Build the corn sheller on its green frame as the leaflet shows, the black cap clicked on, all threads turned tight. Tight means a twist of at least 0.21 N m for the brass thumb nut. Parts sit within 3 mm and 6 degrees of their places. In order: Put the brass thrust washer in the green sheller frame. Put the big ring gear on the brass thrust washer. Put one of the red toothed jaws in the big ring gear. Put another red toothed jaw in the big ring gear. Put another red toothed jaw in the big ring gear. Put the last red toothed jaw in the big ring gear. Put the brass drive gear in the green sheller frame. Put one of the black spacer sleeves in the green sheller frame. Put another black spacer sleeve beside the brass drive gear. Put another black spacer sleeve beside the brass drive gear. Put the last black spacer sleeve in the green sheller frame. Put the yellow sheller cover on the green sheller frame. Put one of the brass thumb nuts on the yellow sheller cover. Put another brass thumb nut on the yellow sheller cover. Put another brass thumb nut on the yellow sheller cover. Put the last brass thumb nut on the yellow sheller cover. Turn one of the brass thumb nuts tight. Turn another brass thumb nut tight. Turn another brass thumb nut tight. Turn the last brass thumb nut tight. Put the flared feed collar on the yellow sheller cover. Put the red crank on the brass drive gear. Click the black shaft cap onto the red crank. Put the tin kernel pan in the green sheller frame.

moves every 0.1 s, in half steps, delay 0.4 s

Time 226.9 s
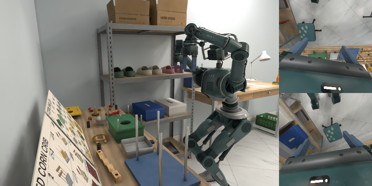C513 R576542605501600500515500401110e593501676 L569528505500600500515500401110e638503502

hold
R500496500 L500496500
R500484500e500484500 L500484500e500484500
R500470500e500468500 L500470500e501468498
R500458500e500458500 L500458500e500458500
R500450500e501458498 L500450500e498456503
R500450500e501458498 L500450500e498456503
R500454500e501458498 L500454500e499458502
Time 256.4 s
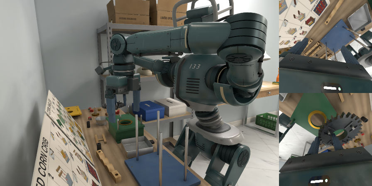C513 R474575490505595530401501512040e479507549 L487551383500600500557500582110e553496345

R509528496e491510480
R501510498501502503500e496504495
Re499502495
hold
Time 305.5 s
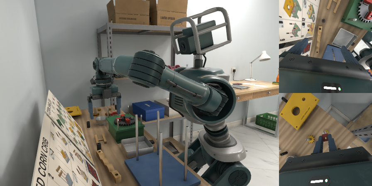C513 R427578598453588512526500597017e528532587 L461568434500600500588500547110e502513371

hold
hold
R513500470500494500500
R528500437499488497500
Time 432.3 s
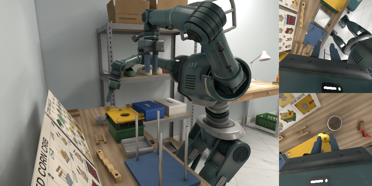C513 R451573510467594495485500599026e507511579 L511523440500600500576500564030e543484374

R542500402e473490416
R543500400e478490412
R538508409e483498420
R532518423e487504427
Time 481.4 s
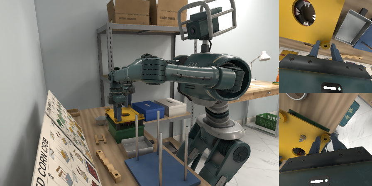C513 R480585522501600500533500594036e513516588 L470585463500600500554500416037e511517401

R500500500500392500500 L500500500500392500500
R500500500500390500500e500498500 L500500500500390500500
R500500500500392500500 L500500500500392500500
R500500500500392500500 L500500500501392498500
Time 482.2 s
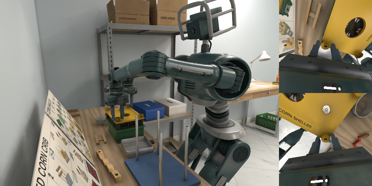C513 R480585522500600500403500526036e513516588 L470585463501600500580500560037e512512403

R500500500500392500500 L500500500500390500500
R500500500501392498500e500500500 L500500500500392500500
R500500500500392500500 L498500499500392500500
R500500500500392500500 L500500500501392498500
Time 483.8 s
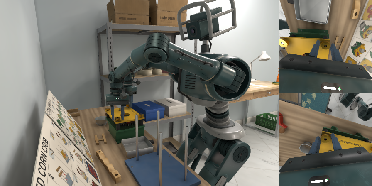C513 R480585522500600500579500439036e513519588 L470585463499600501403499474037e515498411

R500500500500546500500 L500500500500546500500
R500500500500586500500e499490497 L500500500500586500500
R500500500500604500500 L500500500500604500500
R500500500500610500500 L500500500500610500500
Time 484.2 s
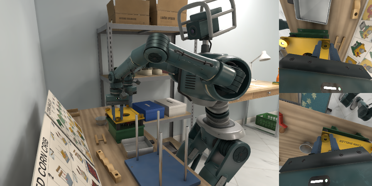C513 R480585522500600500579500439026e513519588 L470585463499600501403500475026e515498411

R500500500500610500500 L500500500500610500500
R500500500500608500500 L500500500499608502500
R500500500499608502500e502494501 L500500500499608502500
R500500500499608502500 L500500500500608500500
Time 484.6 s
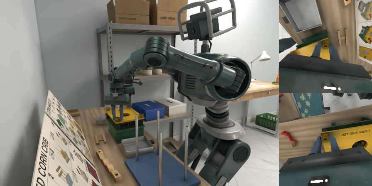C513 R480585522500600501537501407026e513518588 L470585463500600501404500528026e514502408

R500500500498608499500 L500500500500608500500
R500500500497610501500e502496501 L500500500500610500500e499512495
R500500500499608502500 L499500502500608500500
R500500500500608500500 L499500502501608503500
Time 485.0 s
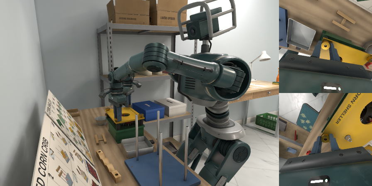C513 R480585522500600501457501410026e513518588 L471585463500600501455500589026e513507405

R500500500500608500500 L499500502501608503500
R500500500500610500500e500496500 L499500502500610500500
R502500501500608500500 L499500502500608500500
R502500501500608500500 L499500502502608501500
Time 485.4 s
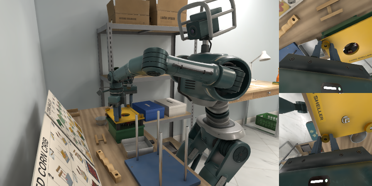C513 R480585522500600501404501471026e513517588 L471585463501600500535499594026e512510404

R502500501500608500500e501492498 L499500502502608501500
R500500500500610500500 L499500502499610502500
R502500501500610500500 L499500502499610502500e500502500
R502500501500608500500 L501500503502610501500
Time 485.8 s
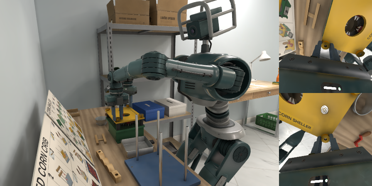C513 R480585522501600501413500550026e513517588 L471585463501600500592499538026e512514403

R502500501500608500500 L501500503502608501500
R500500500500608500500 L501500503500608500500
R500500500500610500500e499492497 L502500501500610500500
R500500500500610500500 L502500501502610501500
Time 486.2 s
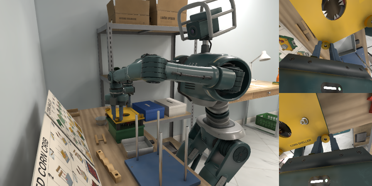C513 R480585522501600500478500598026e513516588 L470585463501600499591499458026e512516402

R500500500500608500500 L502500501500608500500
R500500500499610502500 L502500501500610500500
R500500500499608502500e503492502 L502500501500608500500
R500500500500602500500 L500500500500602500500
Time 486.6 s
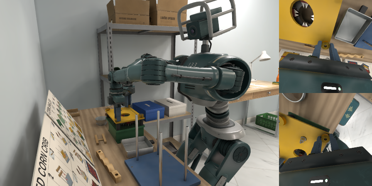C513 R480585522501600500556499583026e513515588 L470585463500600499531499405026e511518401

R500500500500564500500 L500500500500564500500
hold
hold
L500500500500500500500
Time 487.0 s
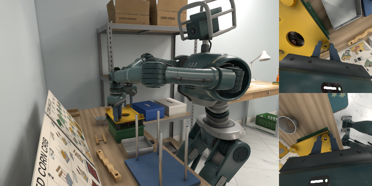C513 R480585522500600500599500515026e513514587 L470585463500600500452500412026e511520401

hold
R500500500500500500510 L500500500500500500510
hold
hold
hold
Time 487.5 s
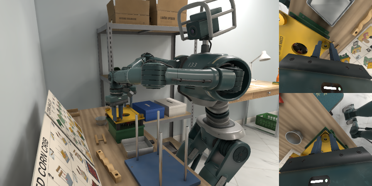C513 R480585522500600500599500487026e513514587 L470585463500600500429500429026e511521401

R500500500500492500500 L500500500500492500500
R500500500500454500500 L500500500500454500500e501488503
R500500500500414500500 L500500500500414500500
R500500500500396500500 L500498500502394501500
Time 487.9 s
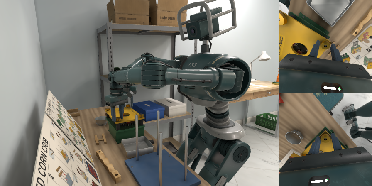C513 R480585522500600500599500487036e513514587 L470585463500600500429500430036e511521401

R500500500500392500500 L500500500500392500500
R500500500500392500500e500500500 L500500500500392500500
R502500501500390500500 L500500500500390500500
R500500500500392500500 L500500500503392499500
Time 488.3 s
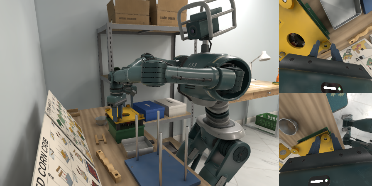C513 R480585522500600500595499530036e513515587 L470585463500600500466500406036e511519401

R500500500500390500500e500502500 L500500500502390501500
R500500500500392500500 L500500500500392500500
R501500498500392500500 L500500500501392498500e501484505
R500500500500390500500 L500500500501390498500
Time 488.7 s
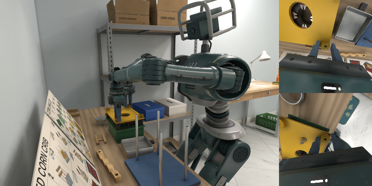C513 R480585522501600500543500590036e513515588 L470585463500600499546500411036e511518401

R500500500500392500500e500500500 L500498500500392500500
R500500500500392500500 L500500500500394500500
R500500500500390500500 L500500500500392500500
R500500500500392500500e500500500 L500500500500392500500
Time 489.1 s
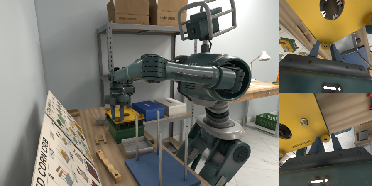C513 R480585522501600500463500593036e513516588 L470585463500600500596500473036e512516402

R500500500500392500500 L500500500500390500500
R500500500500390500500 L502500501500390500500
R500500500500390500500 L500500500500392500500
R500500500500392500500e502498504 L500500500502392501500
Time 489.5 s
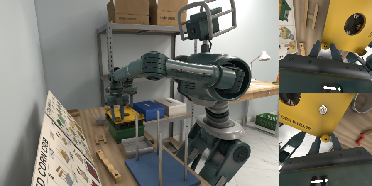C513 R480585522501600501407501536036e513517588 L470585463500600500586500551036e512513403

R500500500500392500500 L500500500502392501500
R500500500500390500500 L500500500500390500500e504480509
R499500502500392500500 L500500500501390498500
R499500502500392500500 L500500500501392498500
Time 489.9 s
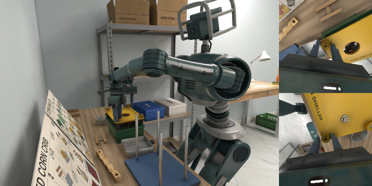C513 R480585522500600501410501456036e513518588 L470585463500600500521500598036e512511404

R500500500500392500500e500500500 L500500500500392500500
R500500500500392500500 L500500500500392500500
R500500500500392500500 L500500500500392500500
R500500500502392501500e500498500 L500500500500392500500
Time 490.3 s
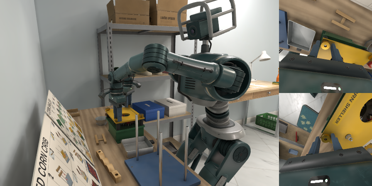C513 R480585522500600500471500404036e513518588 L470585463500600501442500581036e513507405

R500500500502398501500 L500500500501400498500e506478517
R500500500500436500500 L500498500501438498500
R500500500 L500498500500478500500
L500500500500496500500
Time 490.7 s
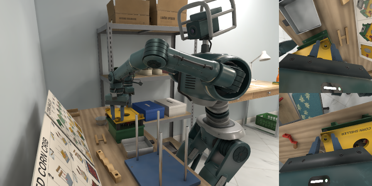C513 R480585522500600500550500413036e513519588 L470585463500600500401500513036e514503408

R500500500500500500477 L500502500500500500477
hold
L500500500
hold
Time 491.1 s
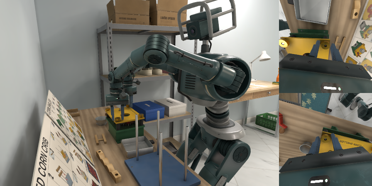C513 R480585522500600500579500439036e513518588 L470585463500600500403500475036e515499410

R500500500500508500500 L500500500500508500500
R500500500500546500500 L500500500500546500500
R500500500500586500500 L500500500500586500500
R500500500500604500500e499492497 L500500500500604500500
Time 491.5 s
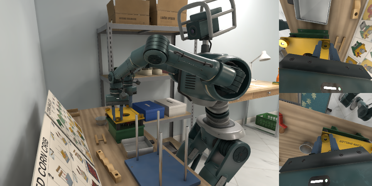C513 R480585522500600500579500439025e513518588 L470585463500600500403500475025e515500410

R500500500500608500500 L500500500499608502500
R500500500500610500500 L500500500499610502500
R500500500500610500500 L500500500500610500500
R500500500500610500500 L500500500500610500500
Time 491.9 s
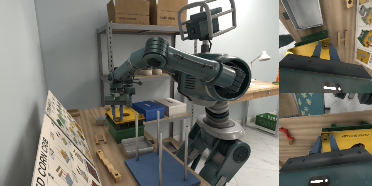C513 R480585522500600500546500411025e513519588 L470585463500600500402500518025e514502408

R500500500500608500500e500494500 L500500500499608502500
R500500500498608499500 L500500500499608502500
R500500500500608500500 L500500500500608500500
R500500500500610500500e500498500 L499500502500610500500
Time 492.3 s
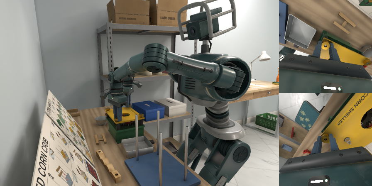C513 R480585522500600501466501406025e513518588 L471585463501600500447500585025e513507406

R500500500500610500500 L499500502499610502500
R502500501500608500500e502494501 L499500502499608502500e499506497
R502500501499608502500 L499500502500608500500
R502500501500608500500 L499500502500608500500
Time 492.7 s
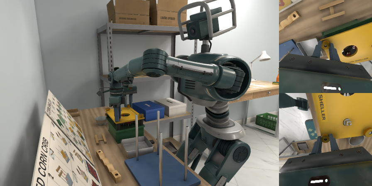C513 R480585522501600501408501461025e512518588 L471585463501600500526500597025e512510404

R502500501500608500500e502496501 L499500502499608502500
R502500501500610500500 L499500502499610502500
R502500501500608500500 L499500502500608500500
R502500501500608500500e502494501 L499500502500608500500
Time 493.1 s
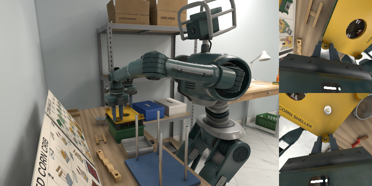C513 R480586522501600500409500540025e513517588 L471585463501600500588499547025e512513403

R502500501500610500500 L499500502501610503500
R502500501500610500500 L499500502501610503500e499504497
R502500501500608500500 L501500503500608500500
R502500501500608500500 L501500503500610500500
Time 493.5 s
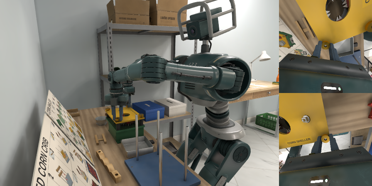C513 R480586522501600500468500595025e513517588 L470585463501600500595499468025e512516402

R502500501500608500500e502496501 L502500501500610500500
R502500501500608500500 L502500501500608500500
R501500498500608500500 L500500500500608500500
R500502500500610500500e500496500 L500500500499608502500
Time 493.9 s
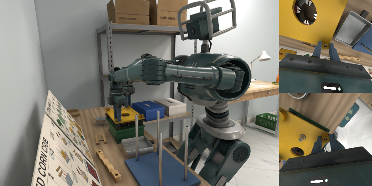C513 R480586522501600500548499588025e513516588 L470585463500600500540500408025e511518401

R500502500499602502500 L500500500499602502500
R500500500500564500500 L500500500500564500500
R500500500500522500500 L500500500500522500500
hold
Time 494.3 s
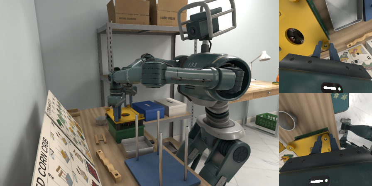C513 R480586522501600500597499525025e513515588 L470586463500600500461500408025e511520401

hold
R500500500500500500511 L500500500500500500511
hold
hold
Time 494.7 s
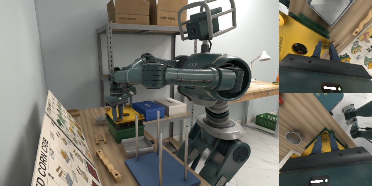C513 R480586522500600500599500487025e513515587 L470586463500600500428500430025e511521400

hold
R500500500500492500500 L500500500500492500500
R500500500500454500500 L500500500500454500500e501488503
R500500500500414500500 L500500500500414500500
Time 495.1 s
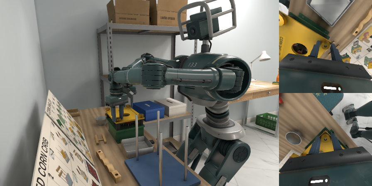C513 R480586522500600500599500486036e513515587 L470586463500600500428500430036e511521400

R500500500500396500500e500498500 L500498500500396500500
R500500500500392500500 L500500500500392500500
R501500498500390500500 L500500500502390501500
R500500500500392500500 L500500500503392499500
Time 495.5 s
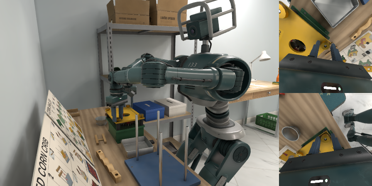C513 R480586522500600500599499511036e513515588 L470586463500600500447500415036e511520401

R500500500500390500500e500502500 L500500500501390498500
R500500500500390500500 L500500500500390500500
R500500500500392500500 L500500500500392500500
R500500500500392500500e500498500 L500500500500392500500
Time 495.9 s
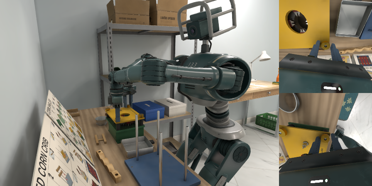C513 R480586522501600500561499580036e513516588 L470585463499600500525500403036e511518401

R500500500500392500500 L500500500500394500500
R500500500500390500500 L500500500502392501500
R500500500500392500500 L500500500502392501500e501482505
R500500500500392500500 L500500500501390498500
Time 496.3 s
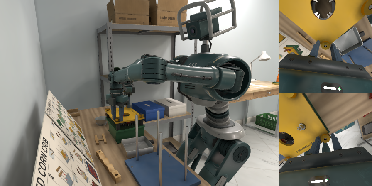C513 R480586522501600500483500599036e513517588 L470586463500600500588500453036e512517402

R500500500500390500500e500498500 L500500500501390498500
R500500500500392500500 L500500500500392500500
R500500500500392500500 L502500501500392500500
R499500502500392500500e500502500 L502500501500392500500
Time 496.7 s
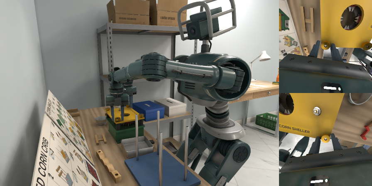C513 R480586522501600501416500554036e512517588 L470586463500600500594500533036e512514402

R500500500500390500500 L500500500500392500500
R500500500500390500500 L500500500500390500500
R500500500500392500500e499500497 L500500500500392500500
R500500500500392500500 L500498500502392501500
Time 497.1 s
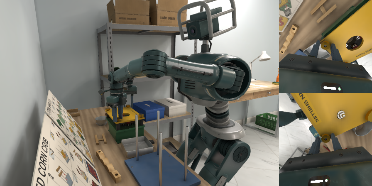C513 R480586522501600501403501475036e512517588 L471586463500600500541500591036e512512403

R500500500500392500500 L500500500502390501500
R500500500500392500500 L500500500501392498500e503478514
R499500502500390500500 L498500499501392498500
R500500500502392501500e500496500 L498500499500392500500
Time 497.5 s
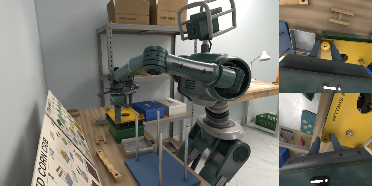C513 R480586522500600501453501412036e513518588 L470586463500600500460500592036e513509405

R500500500502392501500 L500500500500390500500
R500500500500398500500 L502500501500398500500
R500500500500438500500 L500500500500438500500
R500500500500480500500 L500500500500480500500
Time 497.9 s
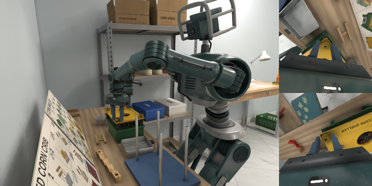C513 R480586522500600500532500405036e513519588 L470586463500600500406500533036e514504407

hold
R500500500501500498478 L500500500500500500478
hold
R500500500500500500500
